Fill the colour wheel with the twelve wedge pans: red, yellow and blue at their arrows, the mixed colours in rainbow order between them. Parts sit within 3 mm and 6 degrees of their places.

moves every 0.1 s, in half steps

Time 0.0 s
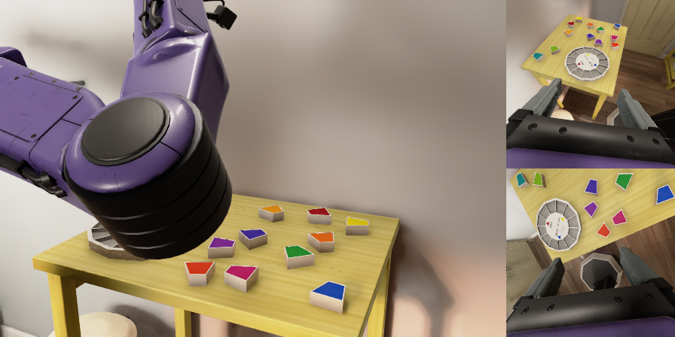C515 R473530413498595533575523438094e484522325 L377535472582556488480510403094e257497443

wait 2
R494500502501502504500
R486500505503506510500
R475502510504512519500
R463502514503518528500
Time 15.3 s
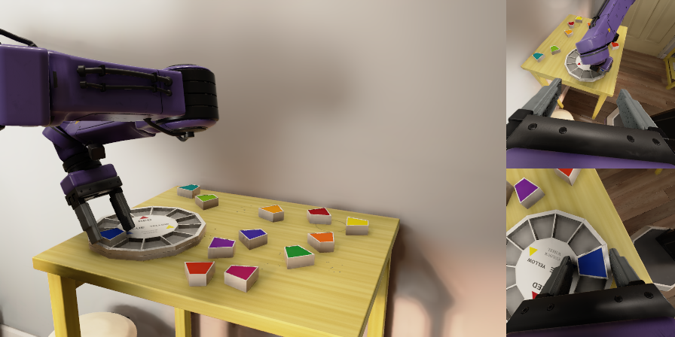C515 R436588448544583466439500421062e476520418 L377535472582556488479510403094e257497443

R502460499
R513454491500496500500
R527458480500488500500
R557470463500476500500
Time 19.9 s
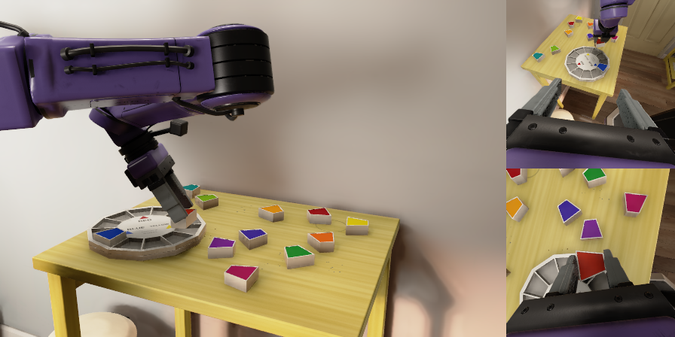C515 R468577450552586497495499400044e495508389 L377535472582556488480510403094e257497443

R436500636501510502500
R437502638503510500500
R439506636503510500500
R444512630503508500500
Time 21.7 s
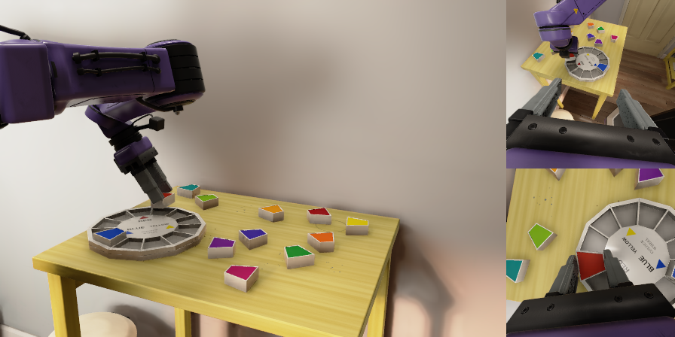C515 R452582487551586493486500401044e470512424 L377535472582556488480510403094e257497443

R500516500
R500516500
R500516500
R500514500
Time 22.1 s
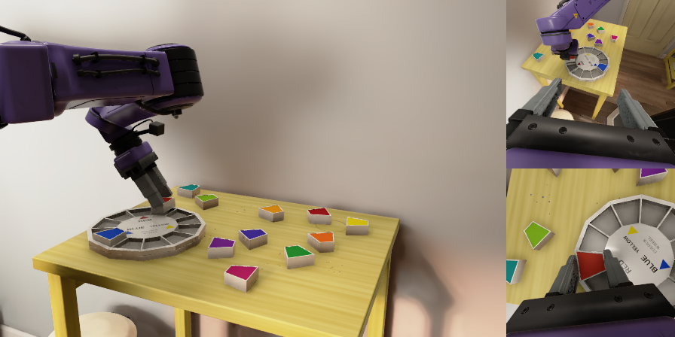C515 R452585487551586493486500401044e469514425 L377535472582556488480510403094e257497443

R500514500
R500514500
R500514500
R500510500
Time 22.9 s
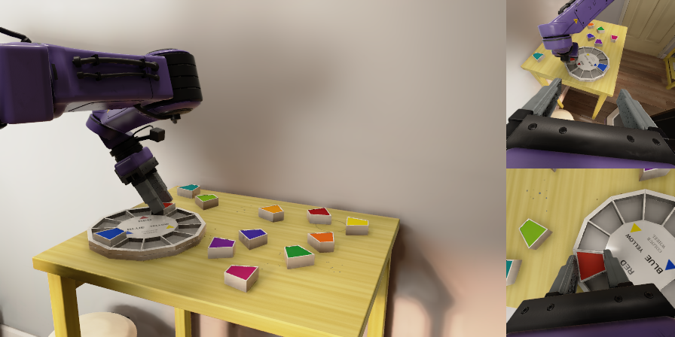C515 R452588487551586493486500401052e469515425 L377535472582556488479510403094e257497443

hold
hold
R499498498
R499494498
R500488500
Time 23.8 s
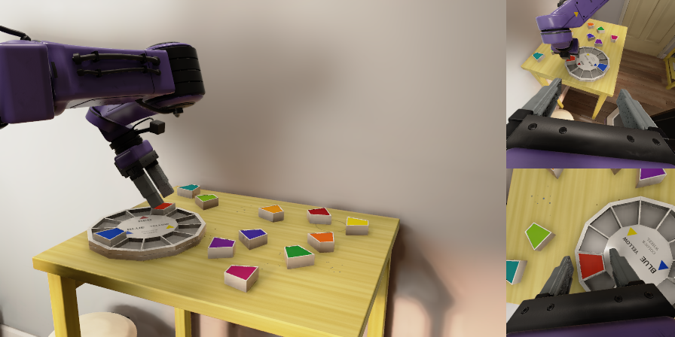C515 R452583486551586493487500401062e470512424 L377535472582556488479510403094e257497443

R574478449500486497500
R602488430500482497500e586488410
R622496413499478496500e595496383
R632498406499476496500
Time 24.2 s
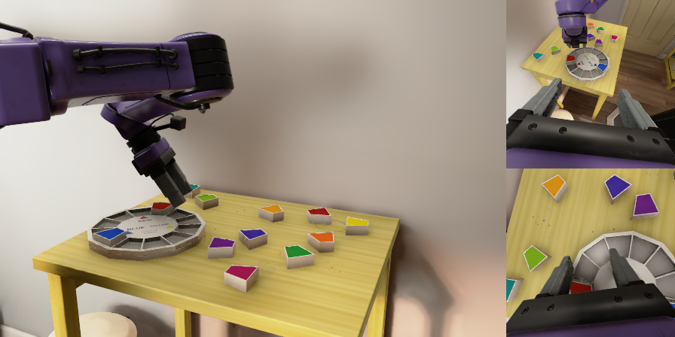C515 R467580476553585498496500400062e483510411 L377535472582556488479510403094e257497443

R635500404499476496500
R635500404499474496500
R635500404499474496500
R635500404500474497500
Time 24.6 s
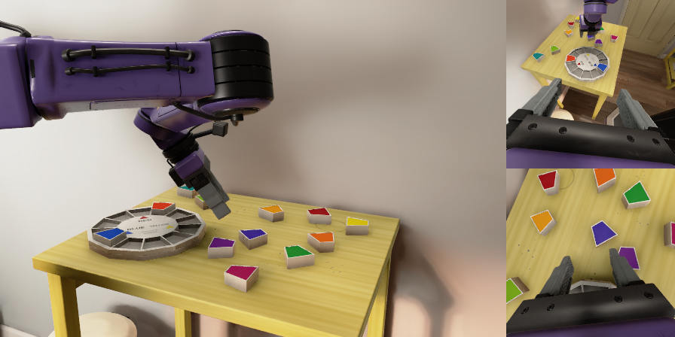C515 R490580461554584506511500401062e496510386 L377535472582556488479510403094e257497443

R637500403500476497500
R635502404500476497500
R624510409499478496500
R608518421499480496500
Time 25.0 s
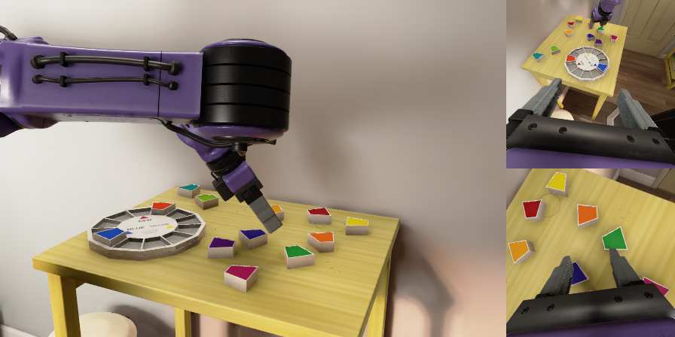C515 R512581446554583514525500403062e498513358 L377535472582556488479510403094e257497443

R578524443500486497500
R548528465500492497500
R524522482
R511516492
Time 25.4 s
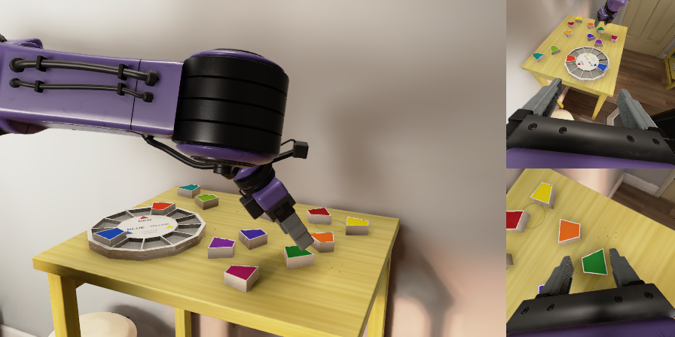C515 R522585438554582518531500405062e496514348 L377535472582556488480510403094e257497443

R503508498
hold
hold
hold
R498510501
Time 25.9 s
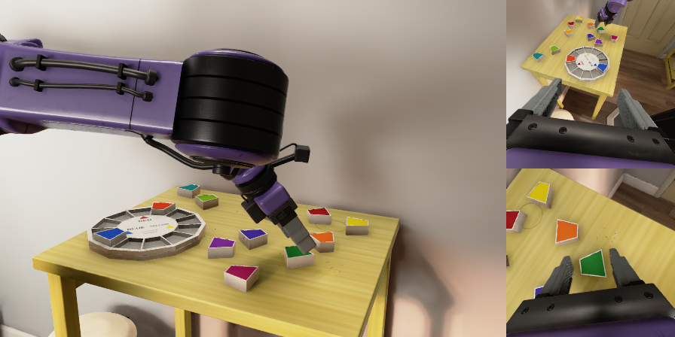C515 R523586438554582518531500405062e496515348 L377535472582556488479510403094e257497443

R498520501
R498530501
R500530500
R500522500
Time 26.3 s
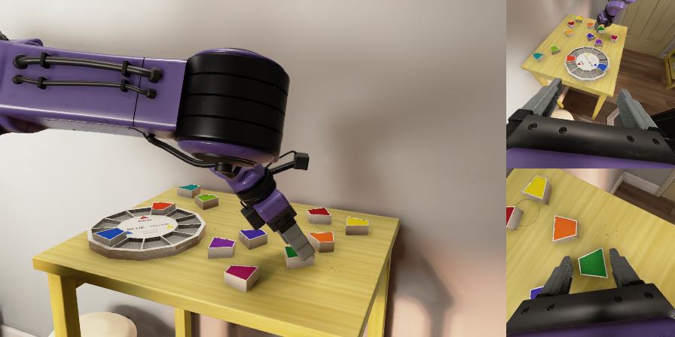C515 R522590438554582518531500405062e497514350 L377535472582556488479510403094e257497443

hold
hold
hold
hold
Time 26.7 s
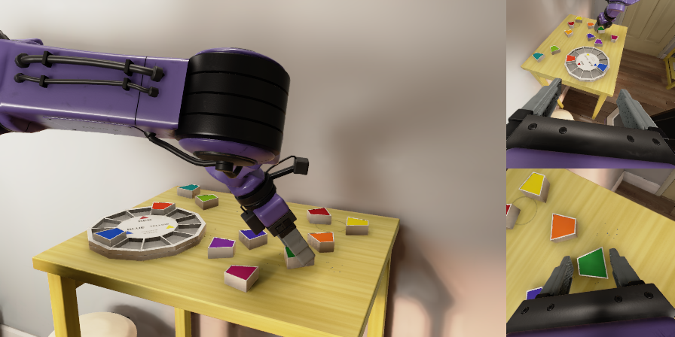C515 R523591438554582518531500405062e497514351 L377535472582556488479510403094e257497443

R499500498500498500478
hold
hold
R500500500
R500496500
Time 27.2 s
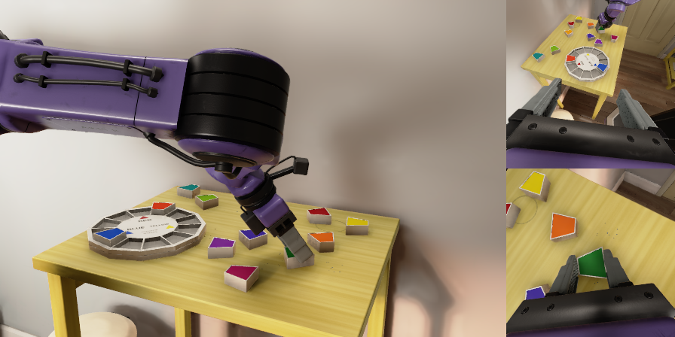C515 R522591438554582518532500405044e497515350 L377535472582556488479510403094e257497443

R500488500500500500495
R500468500
R498442501
R487428502
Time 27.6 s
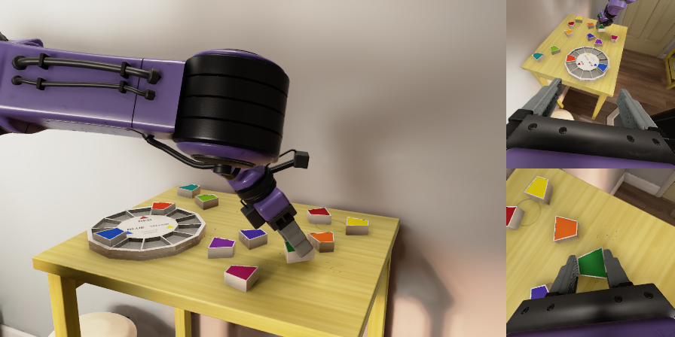C515 R522587438554582518532500405044e496515348 L377535472582556488479510403094e257497443

R465430506
R431450511
R393470516500498500500
R362488521500496500500
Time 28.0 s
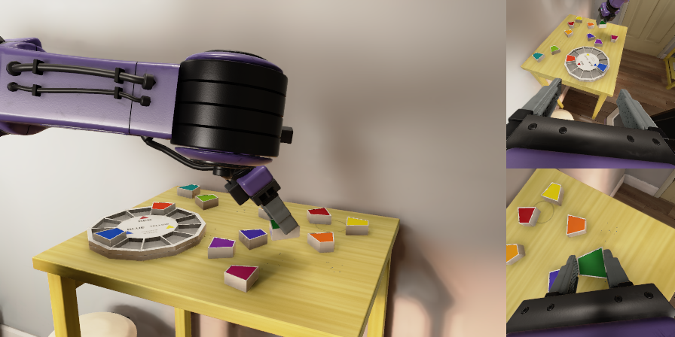C515 R513578439554582518532500405044e496514348 L377535472582556488479510403094e257497443

R344496524500494500500
R339500534
R340502545498496501500e510482632
R341506550498496501500e501486650 Le500502500
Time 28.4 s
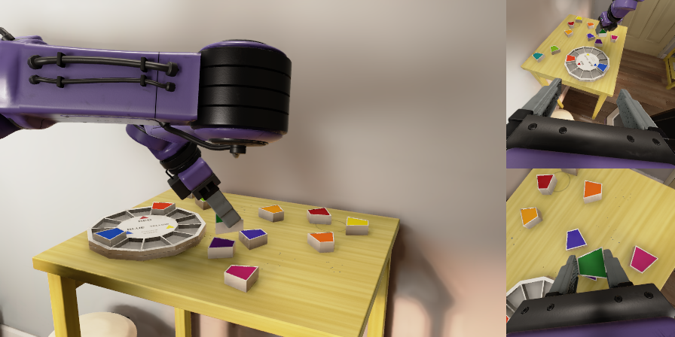C515 R487577444554582520535500406044e498512363 L377535472582556488480510403094e257497443

R337510542498494501500
R349514521
R374518498501496502500
R414518484
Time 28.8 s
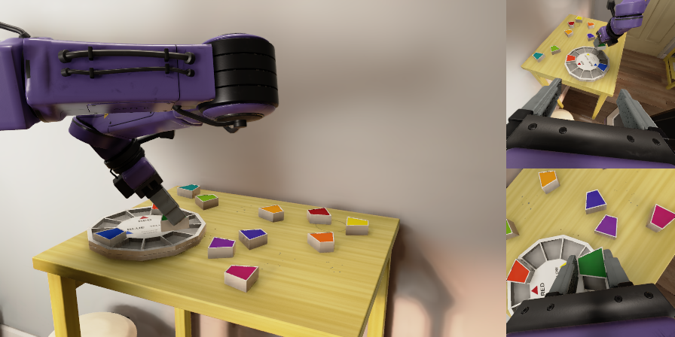C515 R463579449553582521537500407044e496511386 L377535472582556488480510403094e257497443

R452514485
hold
hold
hold
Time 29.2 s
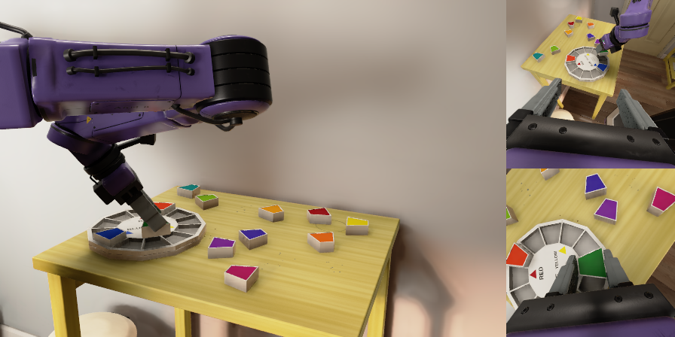C515 R457581447553582521537500407044e494511390 L377535472582556488479510403094e257497443

hold
R500502500
R500504500
R500508500
R500512500
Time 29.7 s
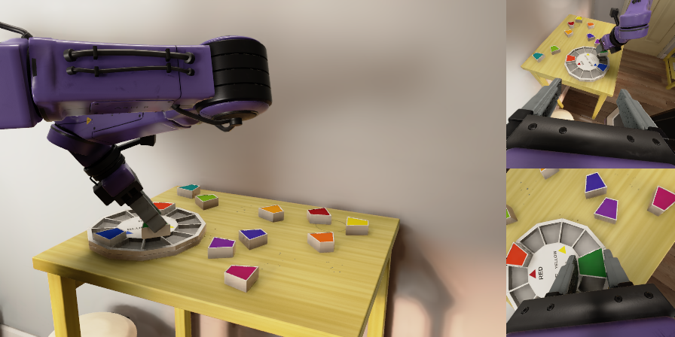C515 R457581447553582521537500407044e494511391 L377535472582556488479510403094e257497443

R500514500
R500514500
R500514500
R500514500
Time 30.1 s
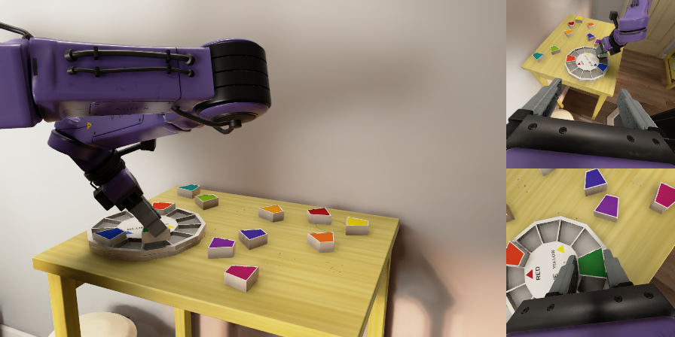C515 R457584447553582521537500407044e494512391 L377535472582556488480510403094e257497443

R500516500
R500516500
R500516500
R499514498
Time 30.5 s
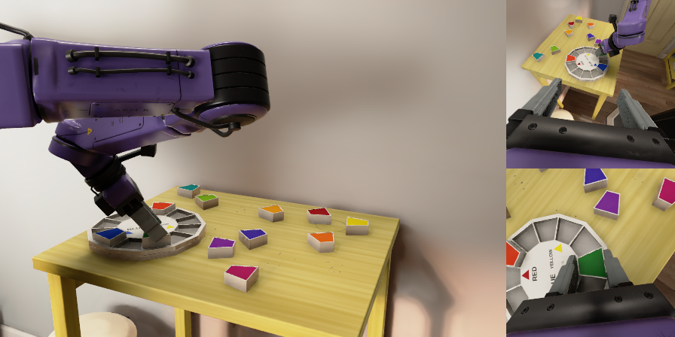C515 R457586447553582521537500407044e494513392 L377535472582556488480510403094e257497443

R499512498
R499510498
R500506500
hold
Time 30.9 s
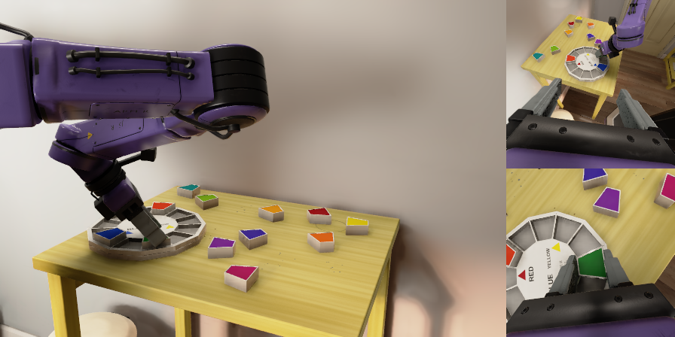C515 R457588447553582521537500407044e494514392 L377535472582556488479510403094e257497443

hold
R500502500500500500518
hold
hold
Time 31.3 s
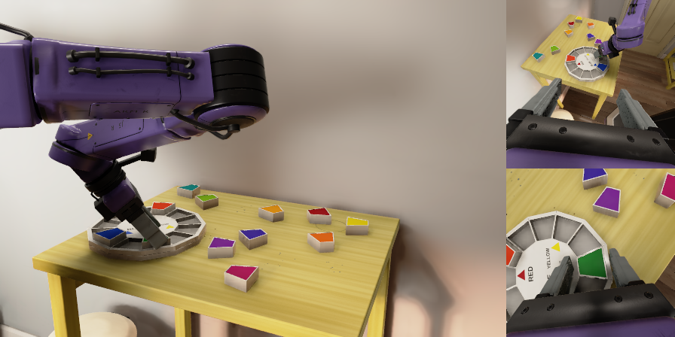C515 R457588447553582521537500407062e494514392 L377535472582556488479510403094e257497443

hold
R500498500
R500492500
R500484500
R502470499500498500500
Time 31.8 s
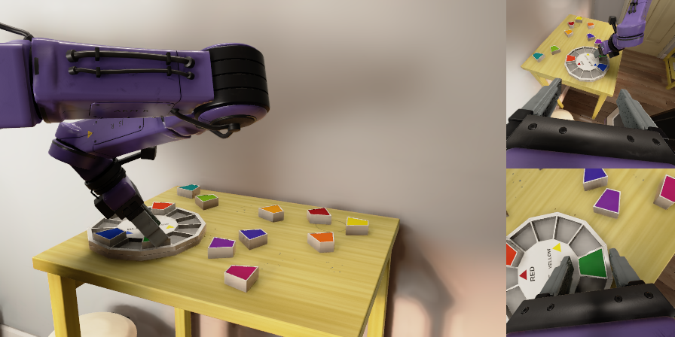C515 R457587447553582521538500407062e494514392 L377535472582556488479510403094e257497443

R505460504500496500500
R523458521500490500500
R549464536500480500500
R591478540498464501500
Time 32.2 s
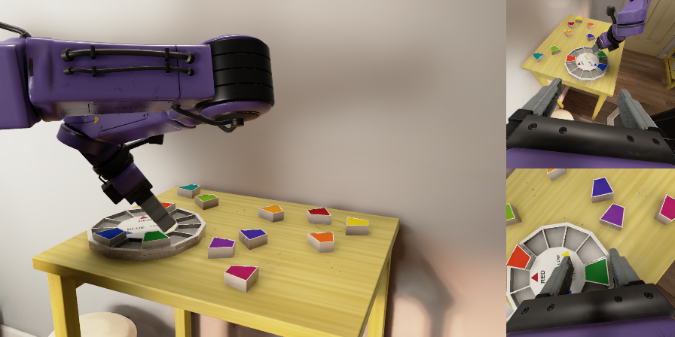C515 R461581451551582525544500410062e495511388 L377535472582556488479510403094e257497443

R630490526498450504500
R661496489498442504500
R671498447500438503500
R661500402500436503500e448522243
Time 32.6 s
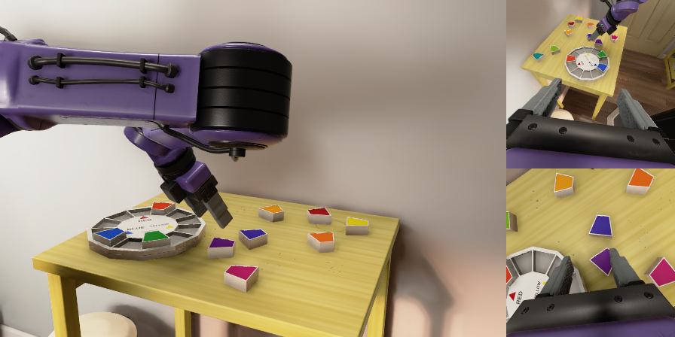C515 R487580449538584538570500429062e498513359 L377535472582556488479510403094e257497443

R630502370501436502500
R568508349500440500500
R513514352500448497500
R487522391499462498500
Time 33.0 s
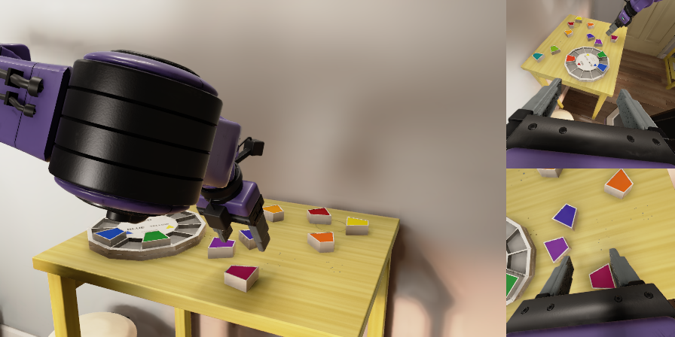C515 R497582426523585548590500456062e483514321 L377535472582556488479510403094e257497443

R489526434499478498500
R497524472
R500518490500496500500
hold
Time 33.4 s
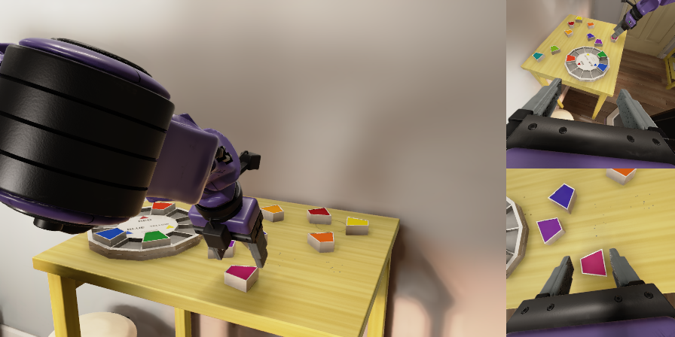C515 R497585420520585549593500462062e476513314 L377535472582556488479510403094e257497443

hold
hold
R500500500
hold
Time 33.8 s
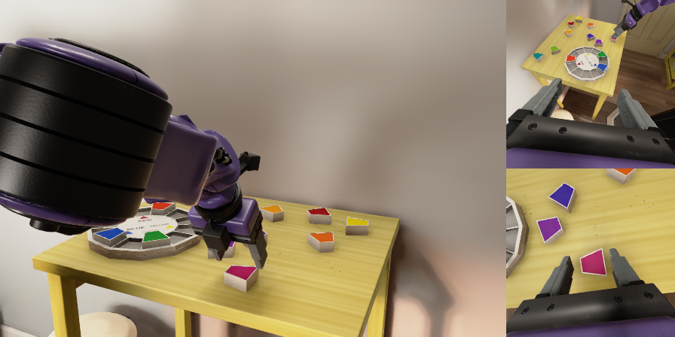C515 R497585420520585549593500462062e476513314 L377535472582556488479510403094e257497443

hold
R500506500
R500516500
R500526500
R500532500
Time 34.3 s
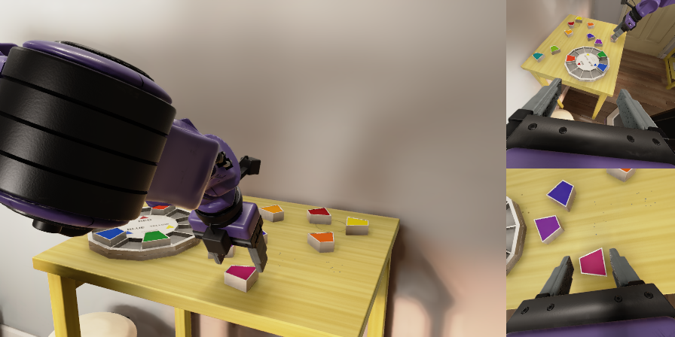C515 R497588420520585549593500462062e477514314 L377535472582556488479510403094e257497443

R500528500
hold
hold
hold
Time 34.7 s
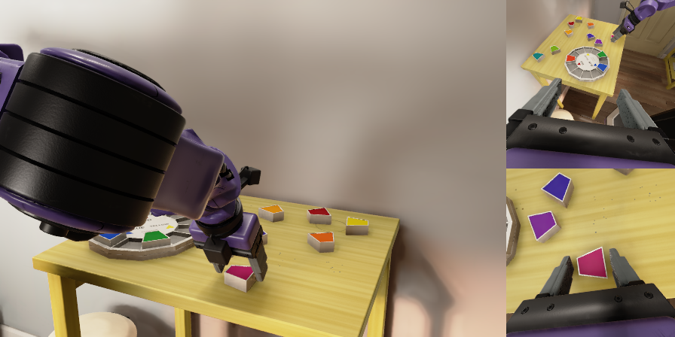C515 R497591420520585549593500462062e477515315 L377535472582556488479510403094e257497443

R500500500498500501478
hold
hold
hold
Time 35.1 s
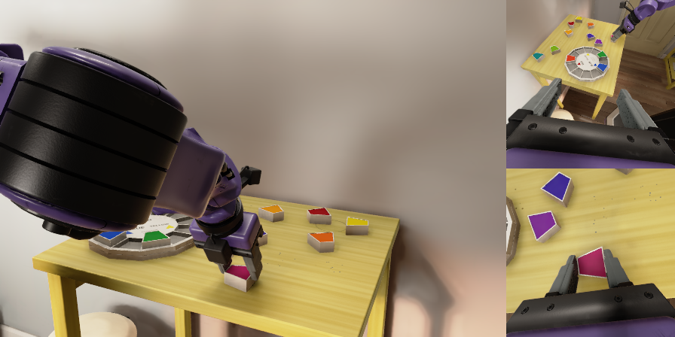C515 R497591420520585549593500462044e478514315 L377535472582556488479510403094e257497443

R500500500500500500495
R500494500
R500486500
R500464500
R498440501500498500500
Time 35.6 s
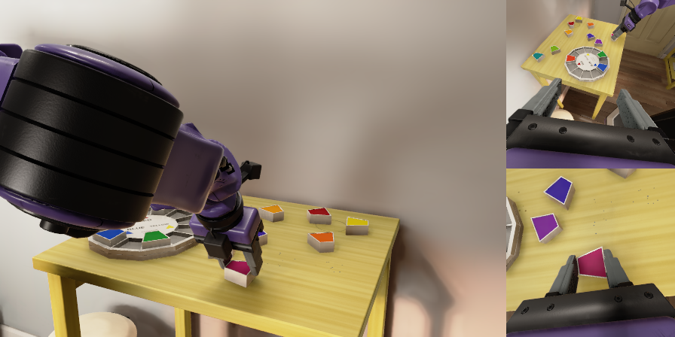C515 R497588420520585549593500462044e477514315 L377535472582556488479510403094e257497443

R495428511500488500500
R491434529500474500500
R476452552500450500500
R455474575500426500500
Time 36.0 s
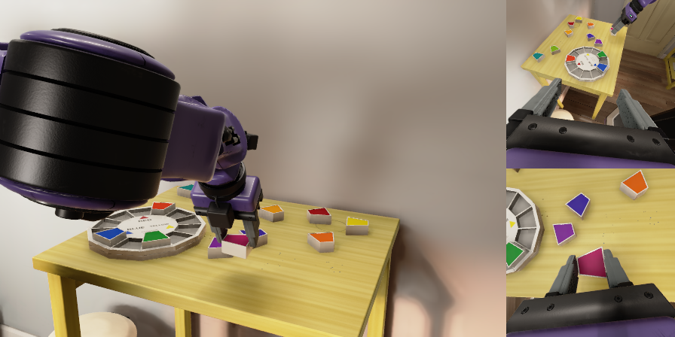C515 R494578425511585551598500479044e478512315 L377535472582556488479510403094e257497443

R421488582503404500500
R388496577503392500500
R374498572503388500500
R377498572501386502500
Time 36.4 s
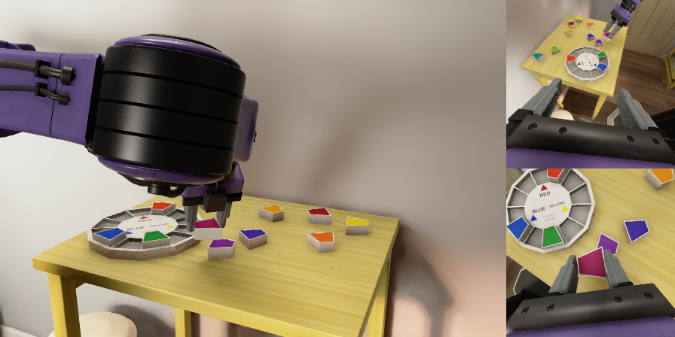C515 R477577438480585549593500537044e487512327 L377535472582556488480510403094e257497443

R388498577501384502500
R396500578501384502500
R401500578501384502500
R404498575503384500500
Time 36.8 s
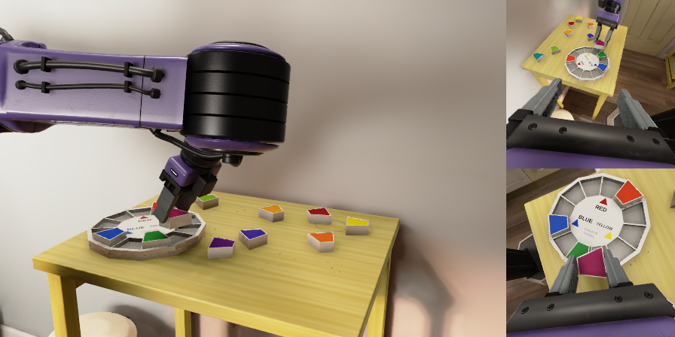C515 R460578451454585526551501586044e497513351 L377535472582556488480510403094e257497443

R405496574503384500500e508498690
R408498574503384500500e487498695
R408500574500386500500e463500703
R411500575501386502500e439500701
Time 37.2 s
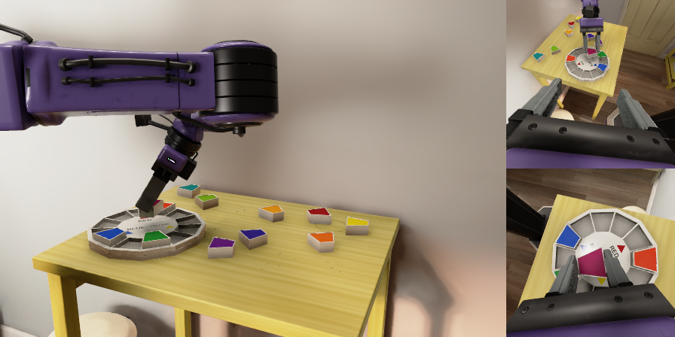C515 R446577463447585492487501599044e496512383 L377535472582556488480510403094e257497443

R414504575503388500500
R417510573503388500500
R427514563503402500500
R443516551500422500500
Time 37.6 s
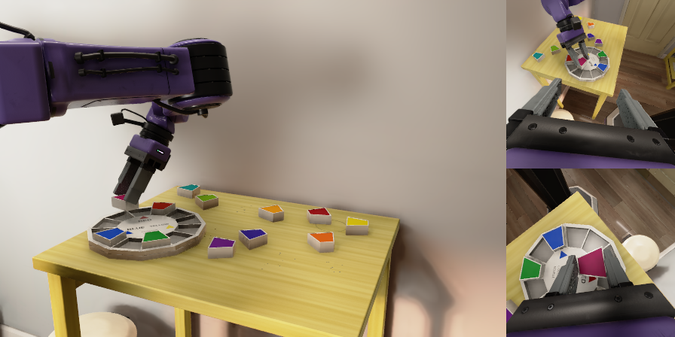C515 R433579474460584464433500575044e481511414 L377535472582556488480510403094e257497443

R463516534502448499500
R481512519502470499500
hold
hold
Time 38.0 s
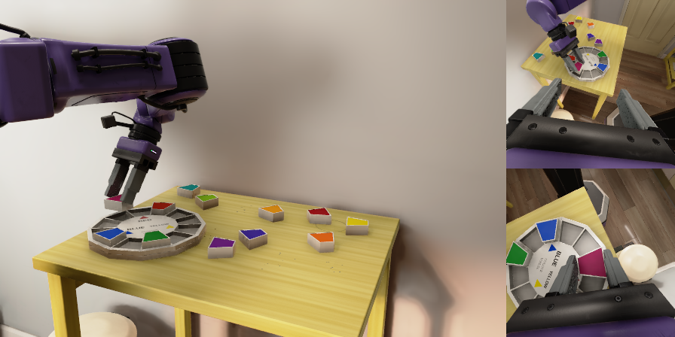C515 R429581477468585458421500562044e471511423 L377535472582556488479510403094e257497443

hold
hold
R498502501
R500504500
R500508500
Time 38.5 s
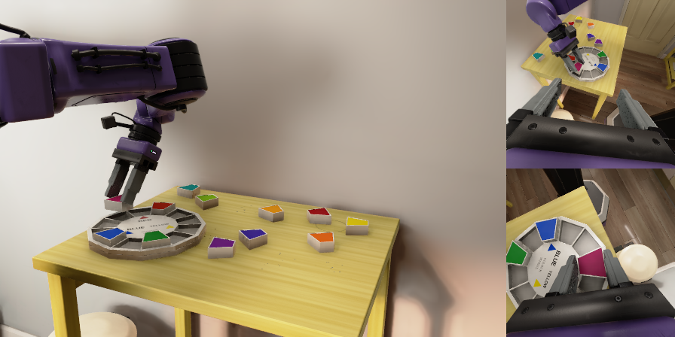C515 R429581478468585458421500561044e471511423 L377535472582556488479510403094e257497443

R500512500
R500514500
R500516500
R500516500
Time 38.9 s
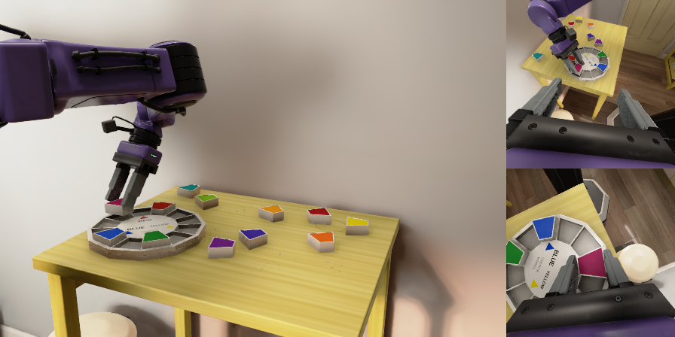C515 R429584478468585458421500561044e470513424 L377535472582556488480510403094e257497443

R500514500
R500514500
R500514500
R500514500
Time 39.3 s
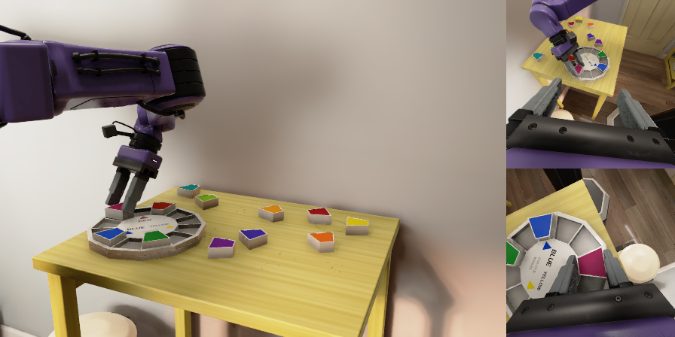C515 R429586478468585458421500561044e470514424 L377535472582556488480510403094e257497443

R500514500
R500514500
hold
R502506499
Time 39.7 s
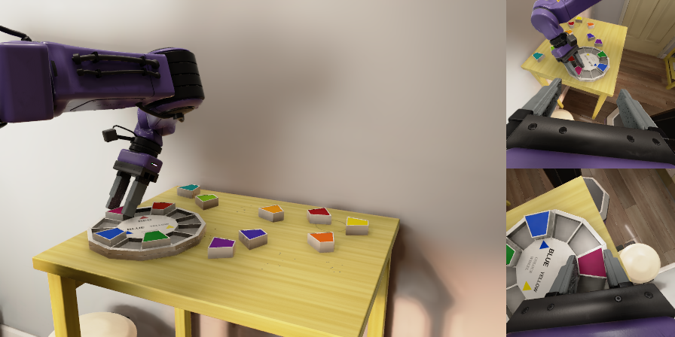C515 R429588478467585458421500561044e469515424 L377535472582556488479510403094e257497443

hold
hold
R500502500500500500518
hold
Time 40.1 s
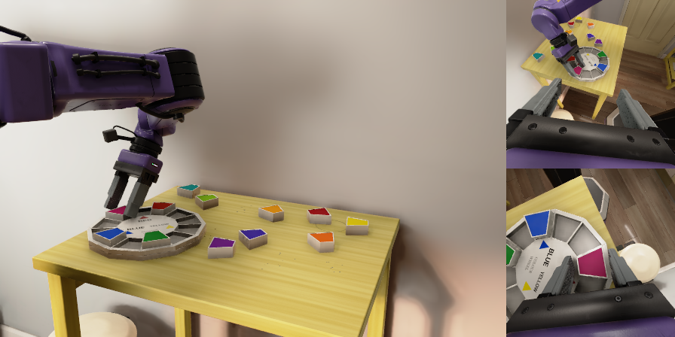C515 R429588478467585458421500561062e469515424 L377535472582556488479510403094e257497443

hold
R499500498
R499498498
R500494500
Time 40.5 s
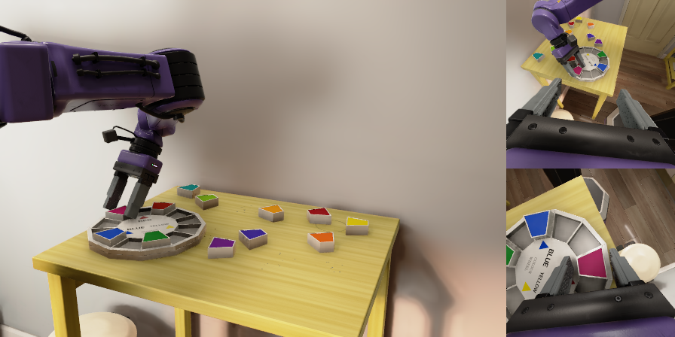C515 R429588477467585458421500561062e469515424 L377535472582556488479510403094e257497443

R500484500
R502470499
R508458497500506500500
R521458492500520500500
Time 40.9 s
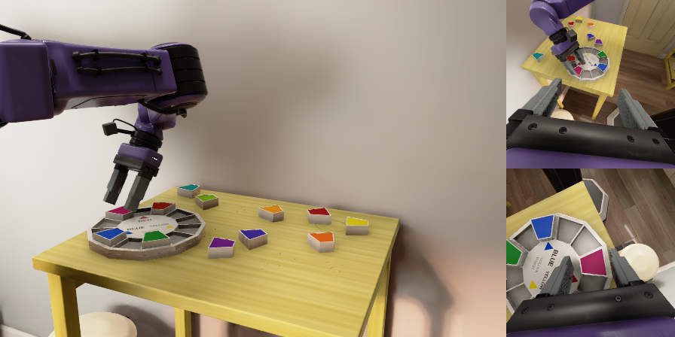C515 R430584477467585459422500563062e471513423 L377535472582556488479510403094e257497443

R542464487500538500500
R572480477498564501500
R600490471498588501500
R618496465498604504500
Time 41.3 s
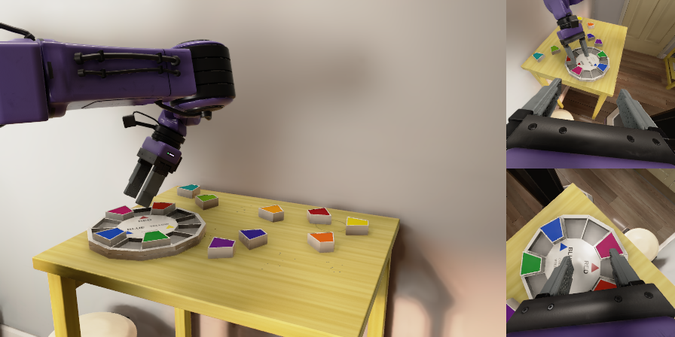C515 R442580474454585473450500587062e482512412 L377535472582556488479510403094e257497443

R629498463500610503500
R633498462500614503500
R634498464500614503500
R637498464500616503500
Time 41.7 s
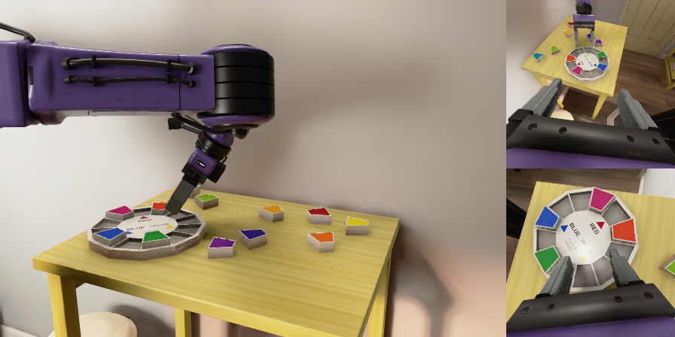C515 R464580468446584507512500599062e496513386 L377535472582556488479510403094e257497443

R643498465500614503500
R644500464500614503500
R643504462502612503500
R632512463501604502500
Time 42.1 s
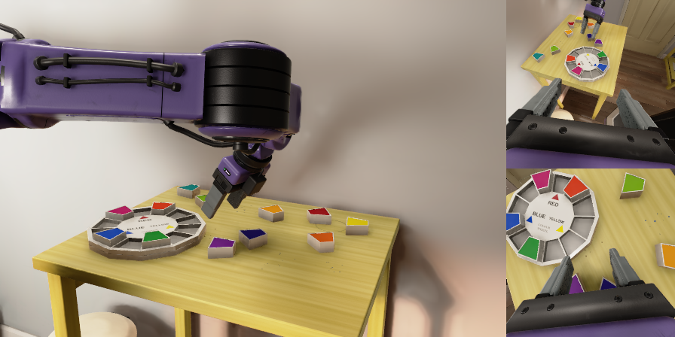C515 R487580463460583539570500572062e498512363 L377535472582556488479510403094e257497443

R614518469501588502500
R581526478501562502500
R549528486501538502500
R522522493500518500500
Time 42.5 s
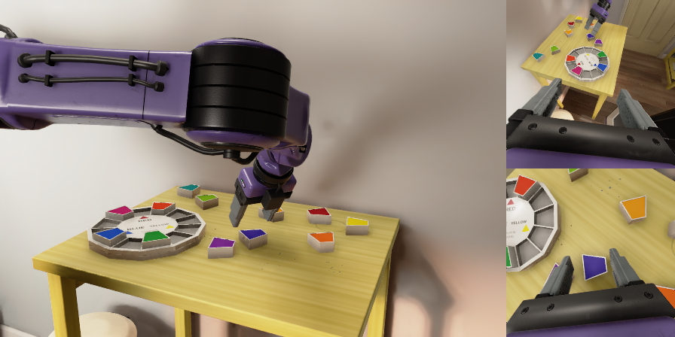C515 R500584459475582551590501544062e497512353 L377535472582556488479510403094e257497443

R509514499
hold
hold
hold
R500510500
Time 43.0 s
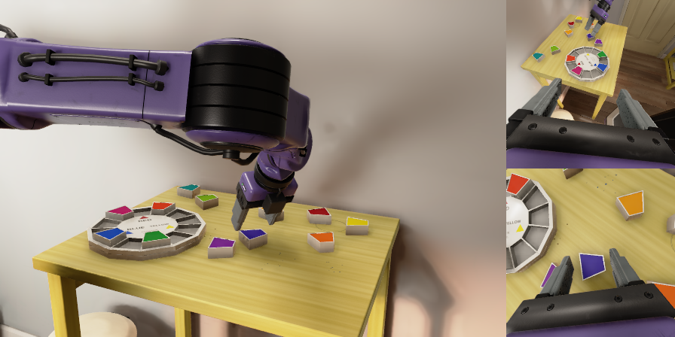C515 R501586459476583551591500542062e497512353 L377535472582556488479510403094e257497443

R500522500
R500530500
R500530500
R500522500
